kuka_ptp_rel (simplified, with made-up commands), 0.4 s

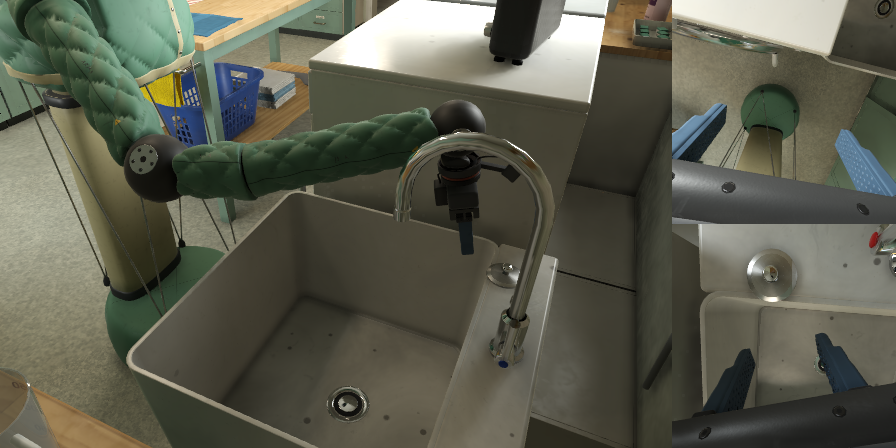R joints 57 23 -41 66 45 -92 6, 1023 -248 949, 20 5 -98, 30 -95 1, 62. L joints 108 32 -87 125 109 -92 94, 544 -2 1284, 0 0 -100, 0 -100 0, 110. Torso joints 772. Camera 1124 -1001 1507, -35 73 -59, 90 43 0

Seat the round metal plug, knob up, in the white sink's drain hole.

R: PTP_REL {A1 6.54, A2 -7.13, A3 -1.29, A4 -17.01, A5 -0.99, A6 3.97, A7 -6.35}
L: PTP_REL {A1 0.04, A2 -0.02, A3 0.03, A4 0.06, A5 0.03, A6 0.00, A7 0.08}
